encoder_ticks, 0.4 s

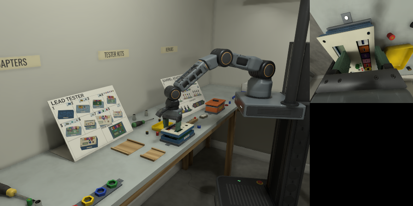R joints -31 69 58 0 54 148, 571 308 71, 0 0 -100, 89 -45 0, 65. Torso joints 584. Base. Camera 479 1469 540, 15 -95 -28, -99 -16 -1
1695,2828,2706,2052,2658,3727,65,584,0,0,2048

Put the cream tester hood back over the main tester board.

1695,2836,2700,2052,2656,3727,55,584,0,0,2048
